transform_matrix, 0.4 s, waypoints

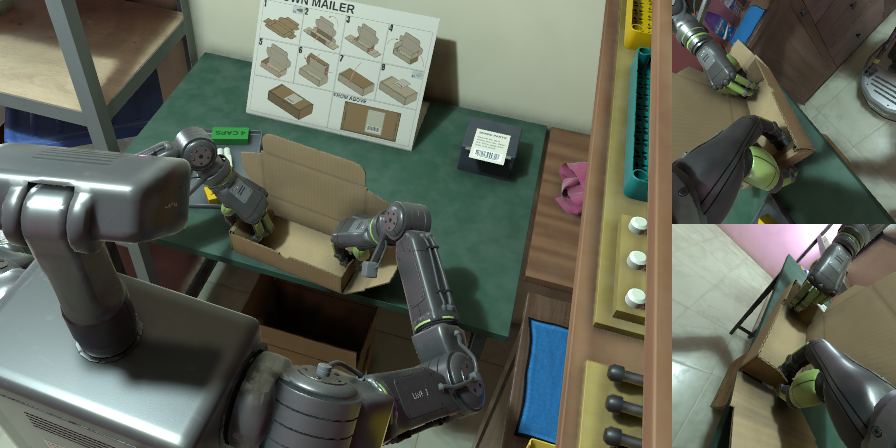R 531 -108 853, 14 -1 -99, 17 99 2, 0, tips 16 39 124, 23 50 125, 7 53 125, -10 42 59, -21 40 55. L 522 120 869, 19 17 -97, 2 98 18, 33, tips 15 -27 124, 24 -76 126, 7 -75 126, -10 -40 66, -21 -39 59. Base. Camera -257 -344 1889, 63 22 -75, 35 -94 2
right matrix: -0.976 0.168 0.140 0.531 0.169 0.986 -0.006 -0.108 -0.140 0.018 -0.990 0.853; gripper: 0.000; thumb: 0.016 0.039 0.124; index: 0.023 0.050 0.125; middle: 0.007 0.053 0.125; ring: -0.010 0.042 0.059; little: -0.021 0.040 0.055
left matrix: -0.982 0.020 0.186 0.522 0.053 0.983 0.175 0.120 -0.180 0.182 -0.967 0.869; gripper: 0.033; thumb: 0.015 -0.027 0.124; index: 0.024 -0.076 0.126; middle: 0.007 -0.075 0.126; ring: -0.010 -0.040 0.066; little: -0.021 -0.039 0.059
base: 0.000 0.000 0.000

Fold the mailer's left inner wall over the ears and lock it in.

right matrix: -0.978 0.169 0.127 0.529 0.169 0.986 -0.010 -0.110 -0.127 0.011 -0.992 0.841; thumb: 0.016 0.042 0.123; index: 0.024 0.050 0.125; middle: 0.006 0.052 0.124; ring: -0.010 0.041 0.061
left matrix: -0.982 0.019 0.186 0.523 0.053 0.983 0.177 0.122 -0.180 0.183 -0.966 0.864; gripper: 0.024; thumb: 0.016 -0.033 0.123; index: 0.024 -0.071 0.125; middle: 0.007 -0.071 0.125; ring: -0.010 -0.040 0.064
